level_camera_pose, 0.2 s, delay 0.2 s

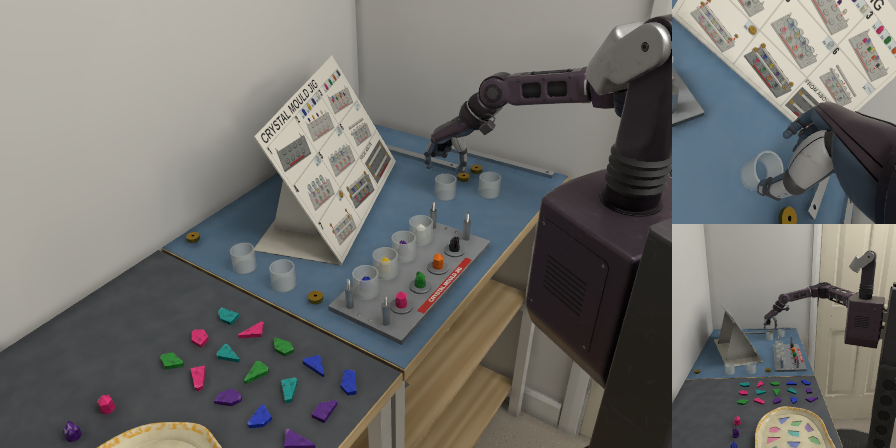R 197 678 1185, 0 100 -1, -95 0 33, 39, tips 13 4 105, 12 74 105, 5 36 62, -8 34 55, -18 33 50. Base. Camera 759, -3 57 82, 100 6 0
R549669546500600499405500533039t500500500i500500500m500500500r500500500l500500500 B500500500

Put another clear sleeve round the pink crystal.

R550672549500600500405500533039t500501500l500500499
